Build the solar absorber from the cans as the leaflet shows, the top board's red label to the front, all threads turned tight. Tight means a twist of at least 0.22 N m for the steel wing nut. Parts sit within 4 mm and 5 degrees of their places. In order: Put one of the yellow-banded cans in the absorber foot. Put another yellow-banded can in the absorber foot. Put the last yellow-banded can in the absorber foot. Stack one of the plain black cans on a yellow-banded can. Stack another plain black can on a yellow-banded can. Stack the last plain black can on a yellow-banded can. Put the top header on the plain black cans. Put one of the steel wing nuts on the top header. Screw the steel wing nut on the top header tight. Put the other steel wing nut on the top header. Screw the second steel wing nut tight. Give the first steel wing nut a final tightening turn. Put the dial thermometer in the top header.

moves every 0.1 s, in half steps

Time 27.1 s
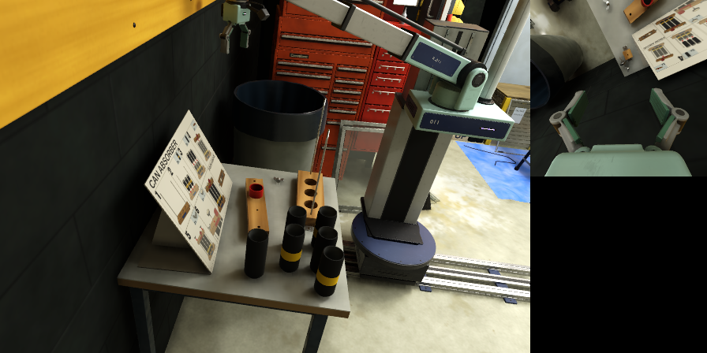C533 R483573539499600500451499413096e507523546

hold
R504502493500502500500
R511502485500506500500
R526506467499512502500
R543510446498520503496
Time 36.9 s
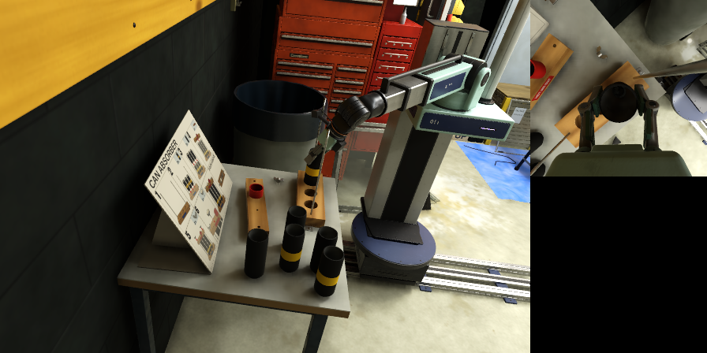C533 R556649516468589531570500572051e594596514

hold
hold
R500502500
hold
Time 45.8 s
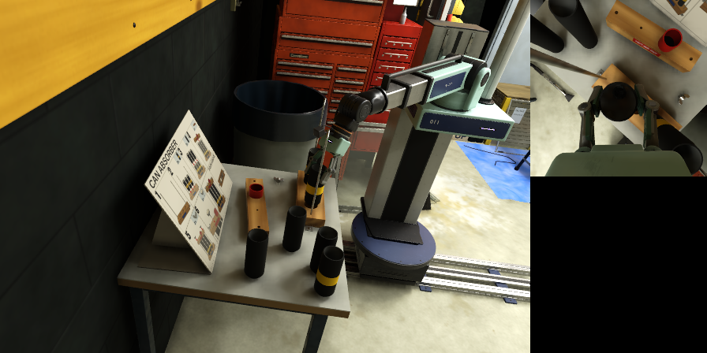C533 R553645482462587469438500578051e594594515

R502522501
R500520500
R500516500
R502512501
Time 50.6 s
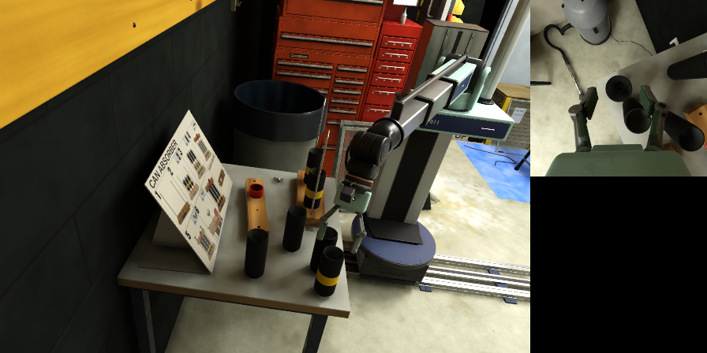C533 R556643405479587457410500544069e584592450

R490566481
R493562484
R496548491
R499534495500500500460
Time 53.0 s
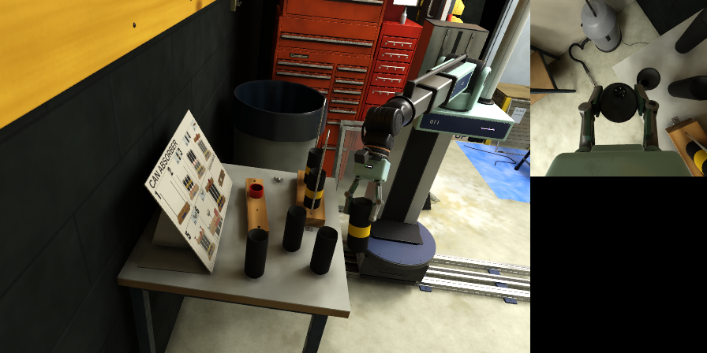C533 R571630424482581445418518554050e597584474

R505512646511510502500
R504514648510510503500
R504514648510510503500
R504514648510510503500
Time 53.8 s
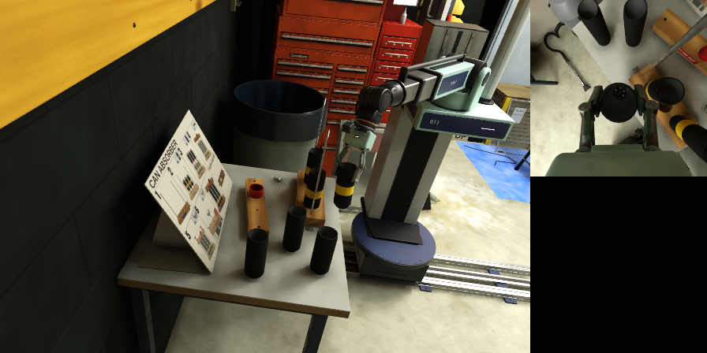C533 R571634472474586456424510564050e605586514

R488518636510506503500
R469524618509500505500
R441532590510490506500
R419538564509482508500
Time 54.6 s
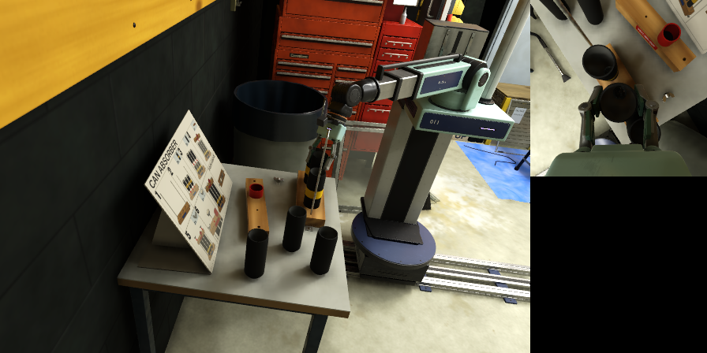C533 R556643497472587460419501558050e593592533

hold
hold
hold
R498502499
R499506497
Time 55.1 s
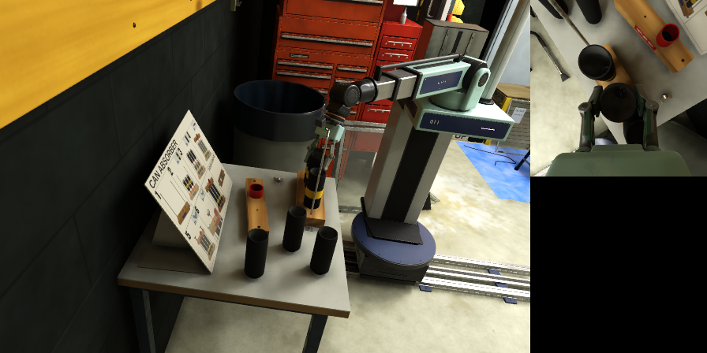C533 R555643498472588460418500558050e592592533

R496514495499500502500
R496520495
R496522495
R499522497
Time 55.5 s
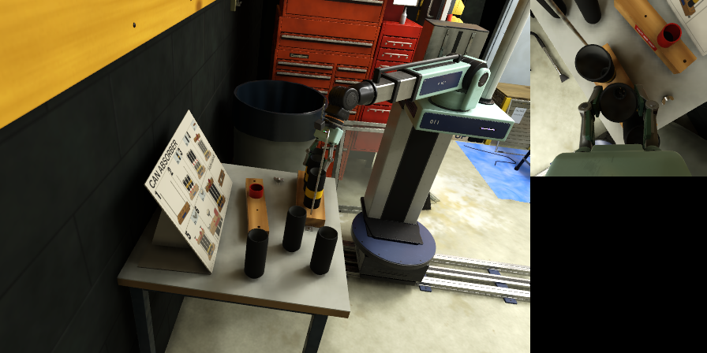C533 R554646497472587460418500558050e592595533

R501520498
R500516500
R500512500
hold
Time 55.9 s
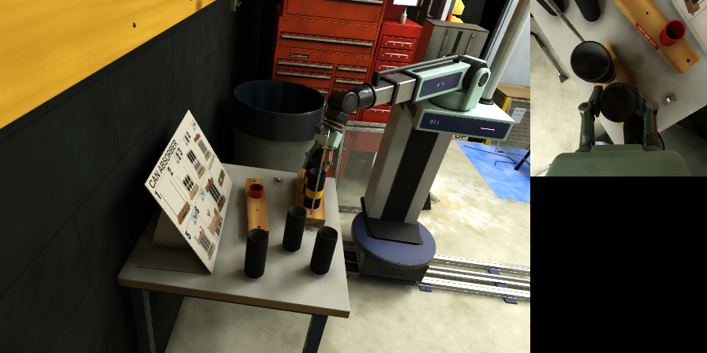C533 R554648497472587460418500558050e592597533

R500506500
R500506500500500500500
hold
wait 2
R500506500500500500512
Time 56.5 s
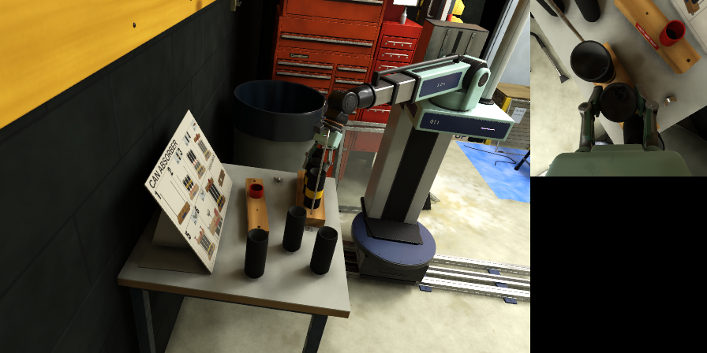C533 R554648497472587459418500558050e592597533

hold
hold
hold
hold
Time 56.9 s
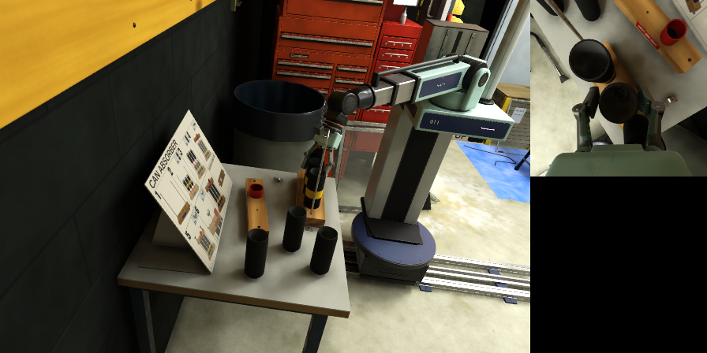C533 R554649497472587459418500558062e592598533

hold
R500490500
R501478503
R504454505
R508436507
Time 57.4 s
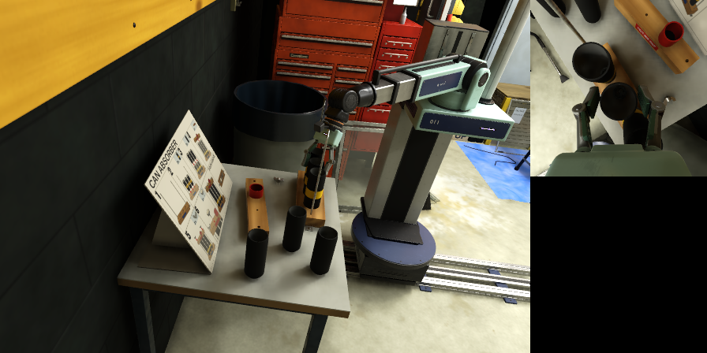C533 R554647497472587459418500558062e592595533

R515432490
R522440466
R532462428501502498500
R542480400501504498503
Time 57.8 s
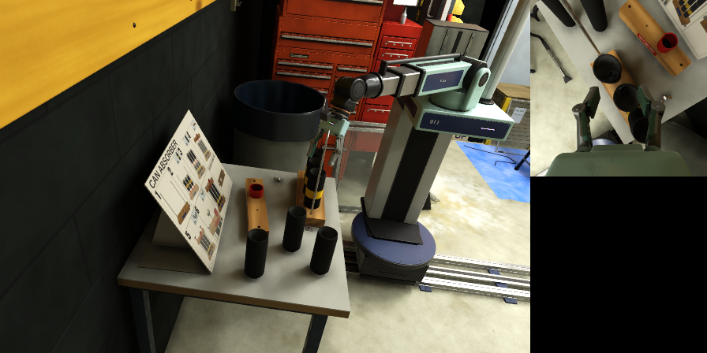C533 R558636493472587460418500558062e595587530

R550494378
R552498371
R547498370500502500500
R541500369
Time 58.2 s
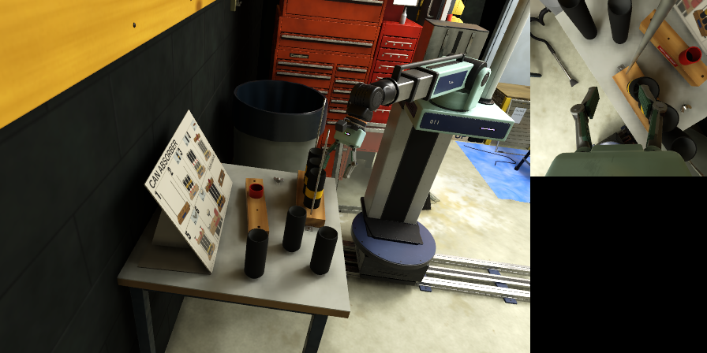C533 R566635473471587461419500559065e601586512

R533500367500504500500
R527500365
R516500364501504498503
R507500363
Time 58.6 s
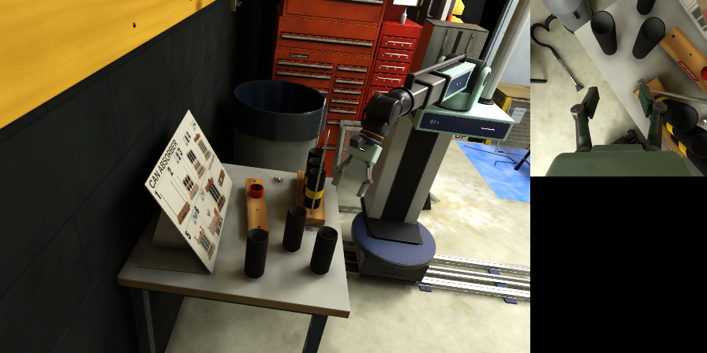C533 R571635451471588462421500561065e604586492

R491502368501502498500
R475504379500502500505
R446506402500502500500
R423508425500504500500
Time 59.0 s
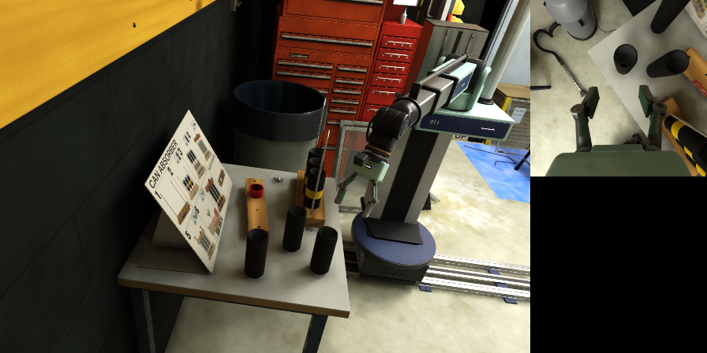C533 R568636431470588463422500562065e600586472

R421508449
R436508467
R463504483
R482502494
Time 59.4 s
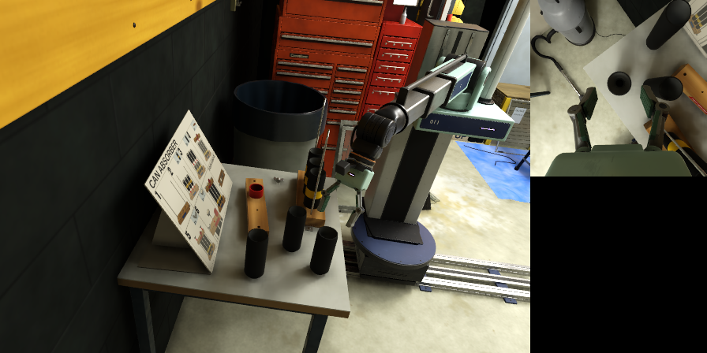C533 R558637424470588463422500563070e590587464

hold
hold
hold
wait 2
R499506497
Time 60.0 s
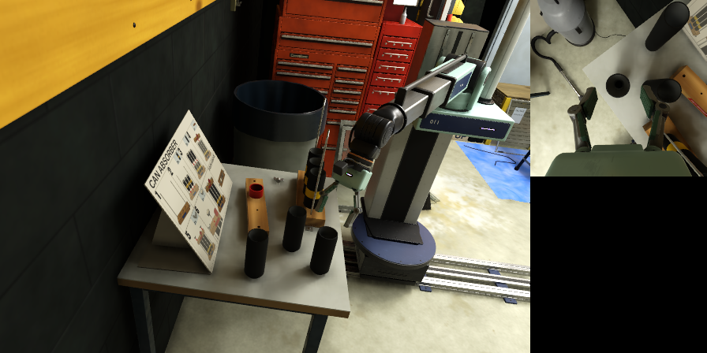C533 R556637424470588463422500563070e589587464

R498512496
R495526493
R493538489
R490552485
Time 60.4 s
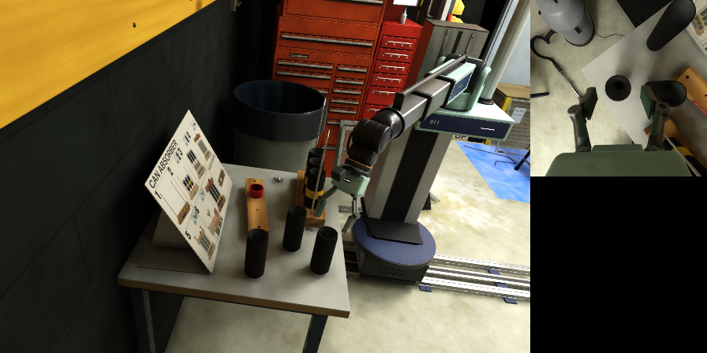C533 R555642423470588463422500563070e588590463

R489562482
R490566485
R492562486
R495548493
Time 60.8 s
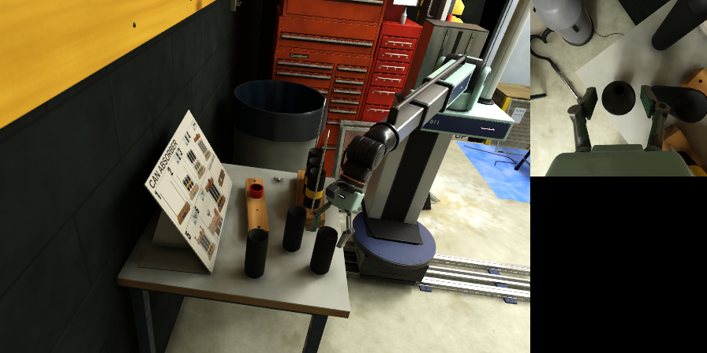C533 R554652420470588463422500563070e587599461

R498534496500500500460
R500520500500500500460
R500510500500500500460
hold
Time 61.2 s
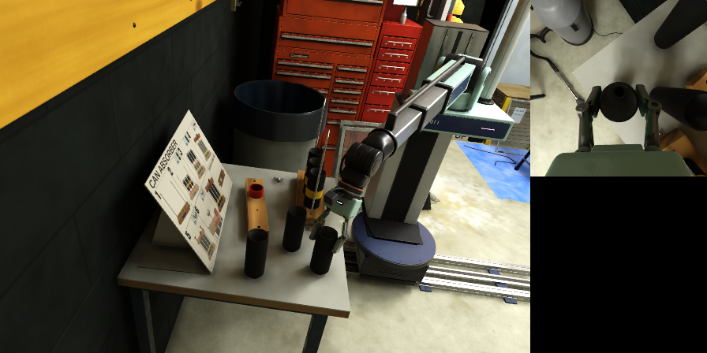C533 R554655420470588463422500563051e586603460

R500502500500500500460
R500502500500500500490
R500502500500500500490
R500502500500500500490
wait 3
R504472516502510497500
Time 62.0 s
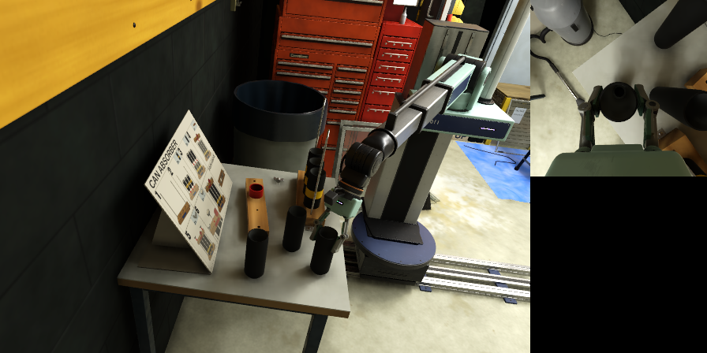C533 R554655420470588463423500563051e587603460

R508444537502520492500
R515416569504536489500
R520408593506548485500
R524408606506556485500
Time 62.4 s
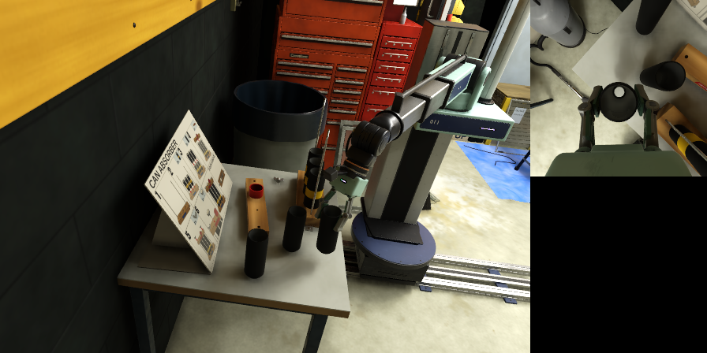C533 R556644429469590470434503575051e589592465

R525408612508560486500
R524408614507562488500
R524408614508562491500
R525408616508564493500
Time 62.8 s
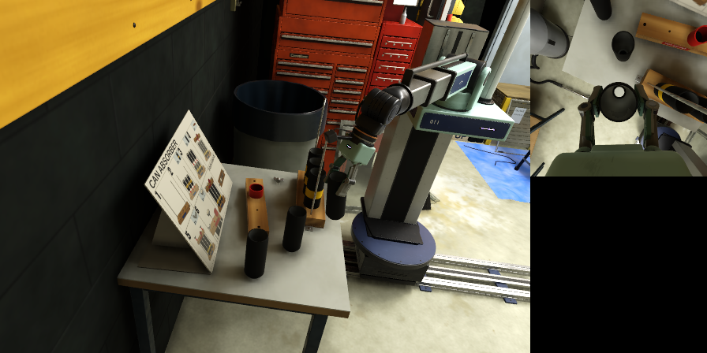C533 R560629447468593484463503593051e594578475

R525408616507564495500
R523412615508564498500
R521418616507564500500
R514430619508564502500
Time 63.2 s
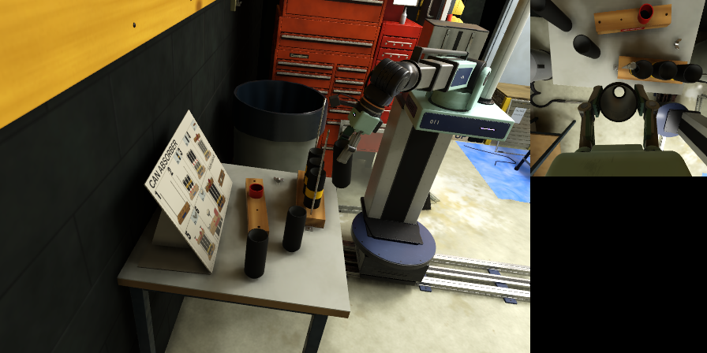C533 R564613468467594501502500600051e598565485

R507444624507564504500
R497466630508562507500
R487484634507562508500
R479502636507562511500
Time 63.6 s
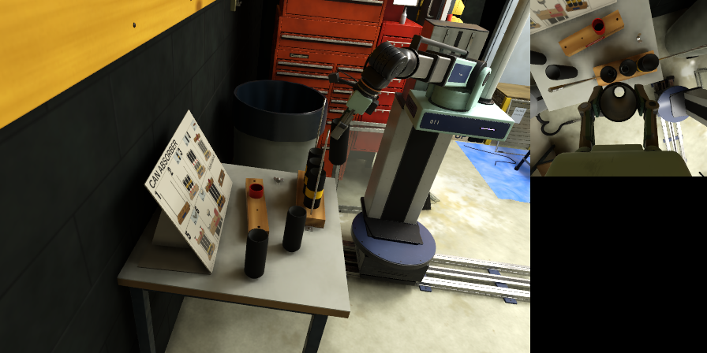C533 R563608489467593516537497593051e599560496

R472514636508562514500
R470520628507556516500
R473522614507548516500
R479516587505536512500
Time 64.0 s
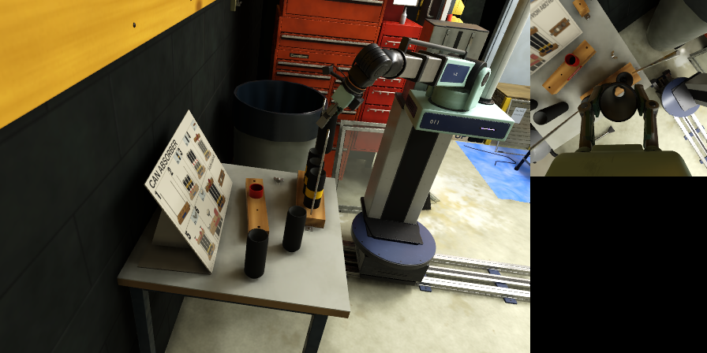C533 R558610508466590528561498579051e596564508

R486512561504526509500
R492506534
hold
hold
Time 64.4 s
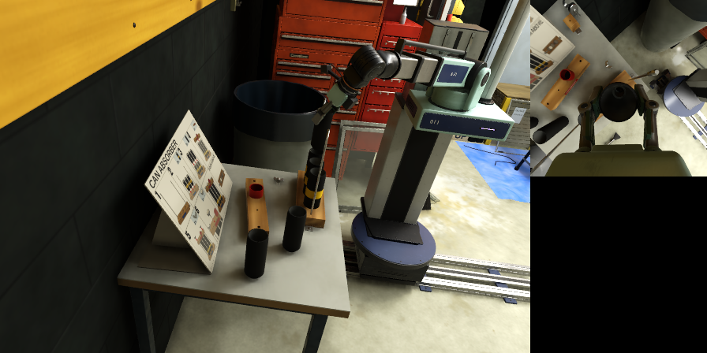C533 R557612516466588534570499572051e595566512

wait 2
R500506500
R500512500
R500520500
R500524500
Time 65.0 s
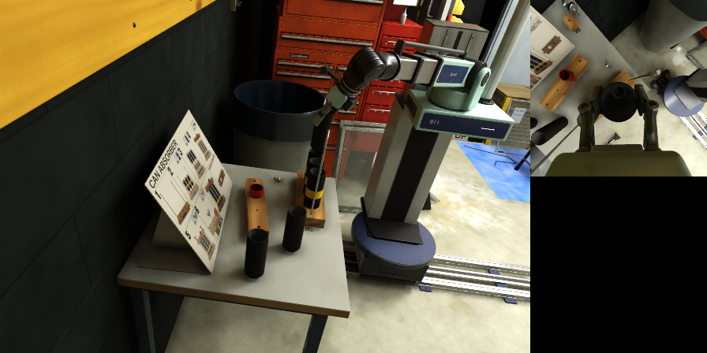C533 R557613516466588534570499572051e595567512

R500524500
R500520500
R500516500
hold
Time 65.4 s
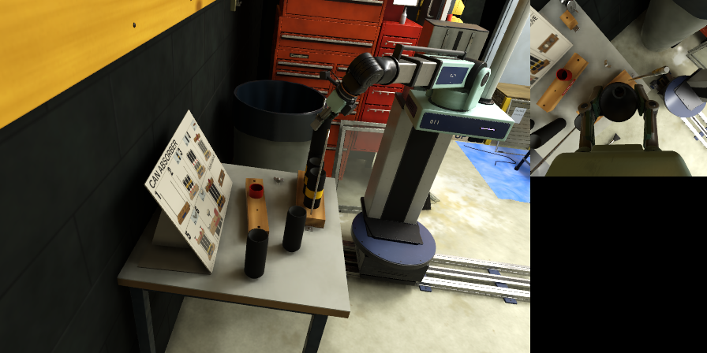C533 R557617516466588534570499572051e595570512

R500506500
hold
hold
R500502500500500500511
hold
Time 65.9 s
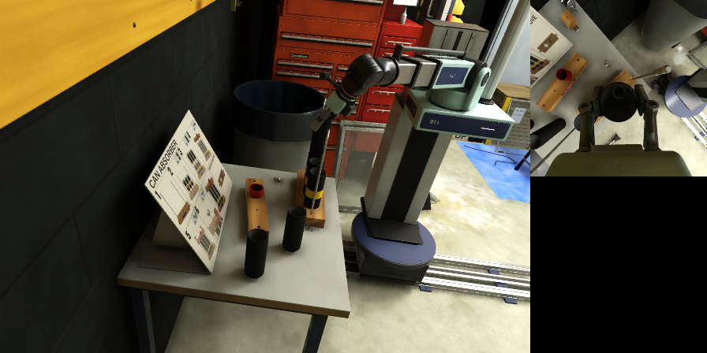C533 R557617516466588534570500572051e595571513

hold
hold
hold
hold
R501490498
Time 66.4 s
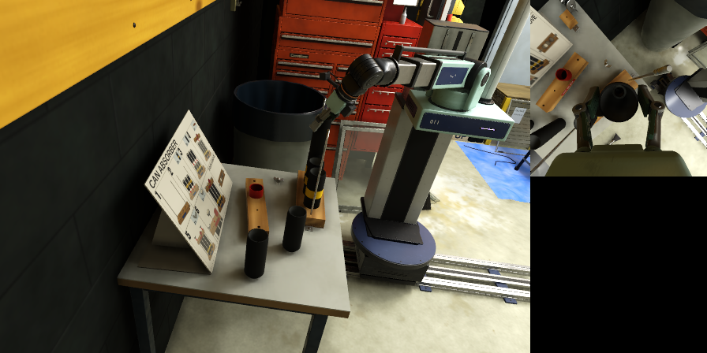C533 R557618516466588534570500572062e595571513

R504476498
R506450494
R505430487500498500500
R492428465499490497500
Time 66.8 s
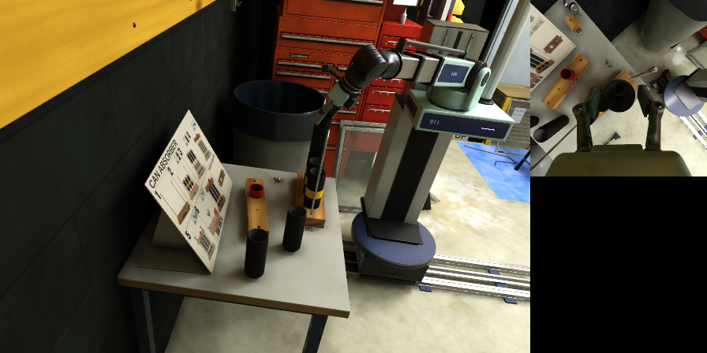C533 R557610515466588533569500572062e595565512

R475442439497478494503
R451466409496466491503
R435486388496456491500
R429498376496450491500
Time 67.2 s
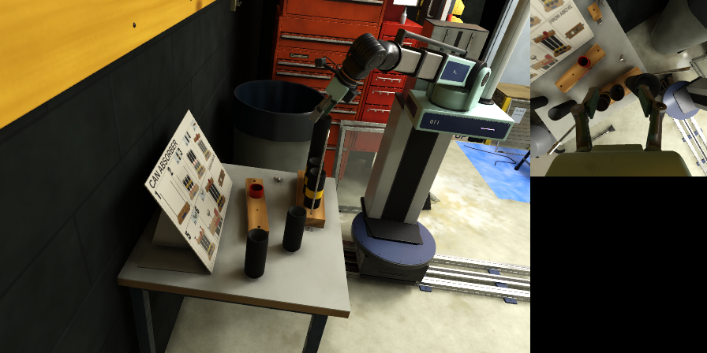C533 R551604503465590527558498582065e590558504

R429506371496446491500
R437512369497444489500
R448522366499442486500
R462532362502438485503
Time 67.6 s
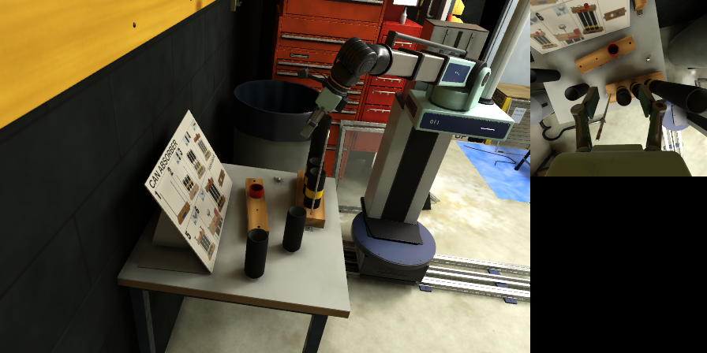C533 R540606478465593513526496597065e579557490

R471542363503436483500
R482554367503436488500
R491566377500436493503
R500586389495436501500
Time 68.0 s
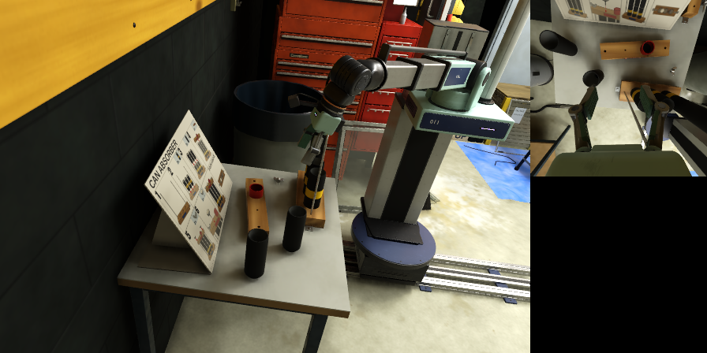C533 R537615457468595503489494599069e573563474

R506598406487436511500
R511606425483442518500
R512600443483450522500
R511580460485464521500
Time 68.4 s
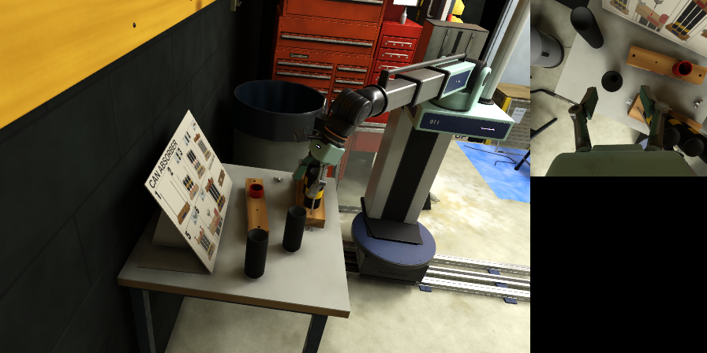C533 R539632444462591484459499591069e577579471

R508556474488474516500
R505530487
hold
R501504498
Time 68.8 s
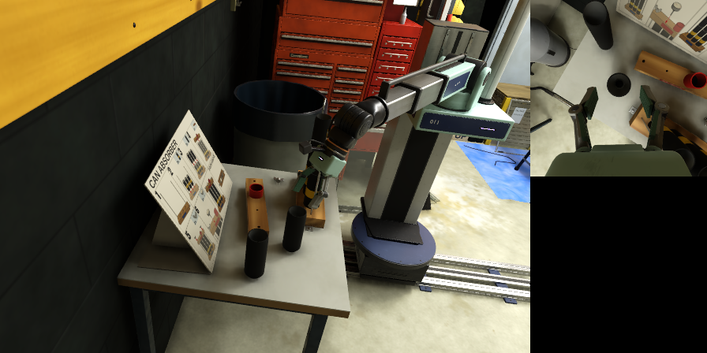C533 R540637442459588477451500587069e580587473

R500502500
hold
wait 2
R498506499
R497512498
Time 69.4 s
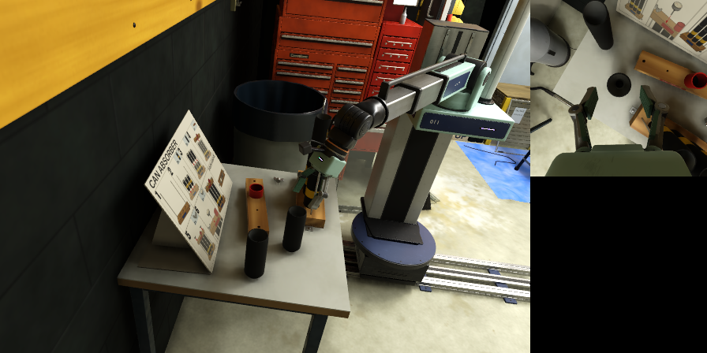C533 R540637442459588477451500587069e580587473

R493526496
R488538493
R484552491
R481562489
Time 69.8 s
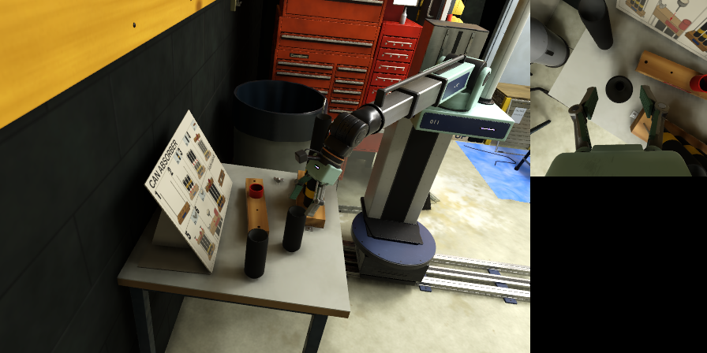C533 R538644441459588477451500587069e579592472

R483566490
R486564492
R491548495
R497534498500500500460
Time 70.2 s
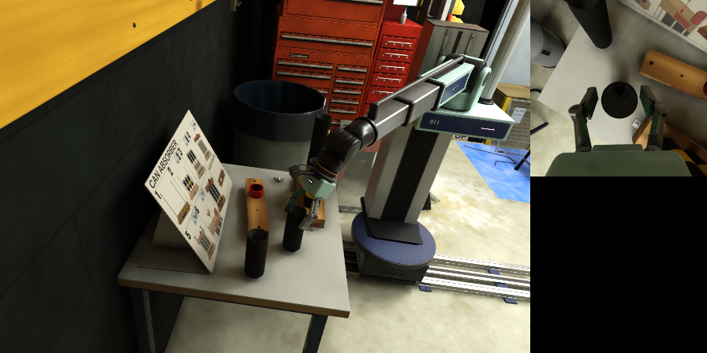C533 R536654439459588477451500587069e576601471

R498518499500500500460
R500510500500500500460
hold
hold
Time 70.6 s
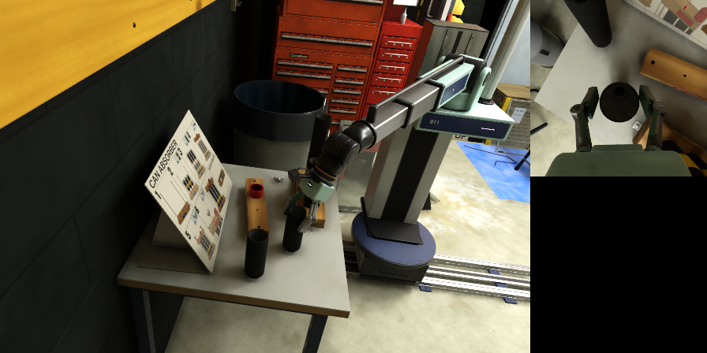C533 R535655439459588477451500587066e576603470

R500500500500500500460
R500500500500500500460
R500500500500500500490
R500500500500500500490
R500500500500500500490
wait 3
R513472505500498500500
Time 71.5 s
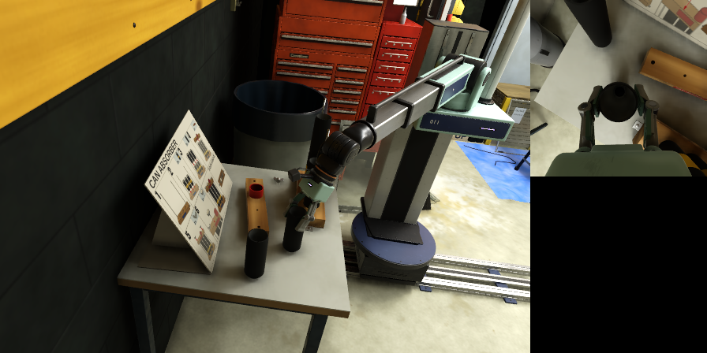C533 R536655439459588477451500587051e576603471

R529442510498496499500
R554414518496494500500
R574404524494492499500
R587402530492490498500
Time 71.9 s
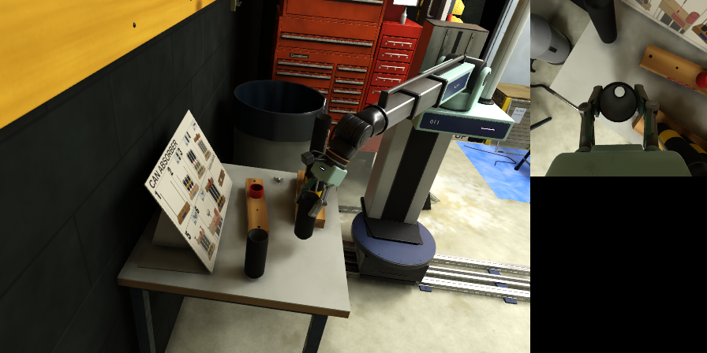C533 R544642442460588474448502586051e582593475

R589402533492488498500
R588404539492488498500
R582410550492490498500
R574412564494492499500
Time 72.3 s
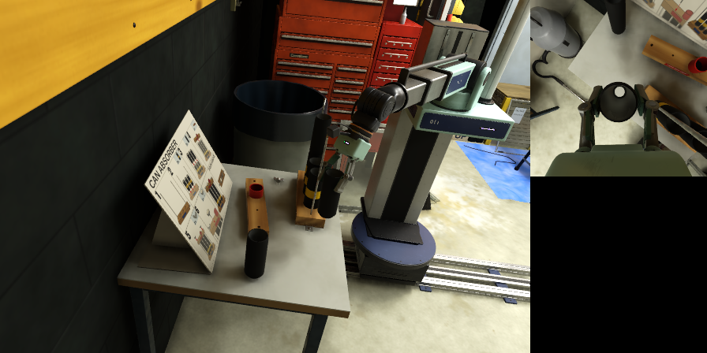C533 R558627449463587467443507582051e595580485

R566416578494492499500
R551424587497492498500
R535434592
R503452594502494501500
